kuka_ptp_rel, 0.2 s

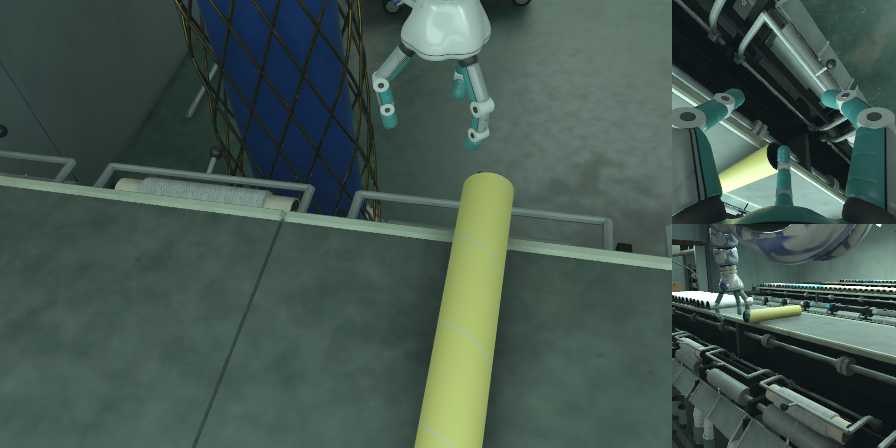R joints -18 37 -30 0 11 -33 -28, 503 483 1268, 11 -3 -99, -27 96 -6, 96, tips 0 -57 146, 48 28 147, -48 28 147. Torso joints 777. Camera 1060 564 1767, -59 -25 -77, -25 96 -12

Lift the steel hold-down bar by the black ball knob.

PTP_REL {A1 -3.65, A2 -0.30, A3 -0.03, A4 -1.21, A5 -2.30, A6 1.53, A7 -0.74}
GRIP(82.2)
SET_thumb({thumb_x 0.0, thumb_y 5.4, thumb_z 0.5})
SET_index({index_x -4.7, index_y -3.1, index_z 0.5})
SET_middle({middle_x 4.6, middle_y -3.1, middle_z 0.5})
